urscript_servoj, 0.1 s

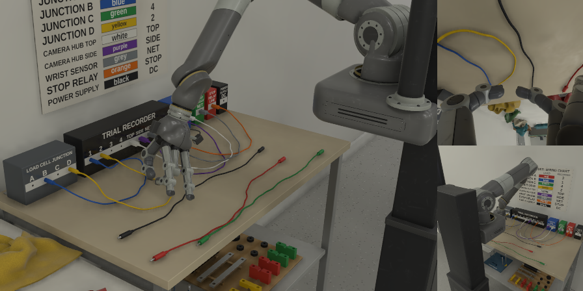R joints 15 65 45 114 -99 18 -67, 512 310 74, 11 43 -90, -94 34 5, 21, tips 0 -23 158, 30 125 157, 0 21 160, -30 124 157. Torso joints 944. Base. Camera -388 1323 761, 52 -76 -40, -82 -58 3
servoj([0.2581, 1.1413, 0.7874, 1.9952, -1.7210, 0.3137, -1.1627])
rq_move(220)
set_thumb([0.000, -0.023, 0.158])
set_index([0.030, 0.125, 0.157])
set_middle([0.000, 0.021, 0.160])
set_ring([-0.030, 0.124, 0.157])
set_torso([0.944])
set_base([0.000, 0.000, 0.0000])

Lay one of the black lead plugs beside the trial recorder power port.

servoj([0.1631, 1.1791, 0.8060, 1.9339, -1.5932, 0.3491, -1.3318])
rq_move(221)
set_thumb([0.000, -0.024, 0.158])
set_base([0.000, 0.000, -0.0003])
